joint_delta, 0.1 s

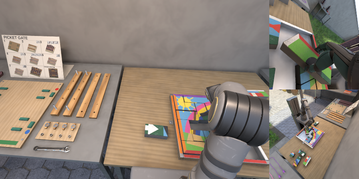R joints 8 19 -16 112 -32 68 127, 340 -226 92, 0 0 -100, -70 -72 0, 52, tips 13 7 105, 18 71 105, 3 72 105. Torso joints 496. Base. Camera 21 164 670, 70 5 -71, 7 -100 0

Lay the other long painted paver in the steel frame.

R565574456397589578544485t503541488i499472494m500484497 B500500500
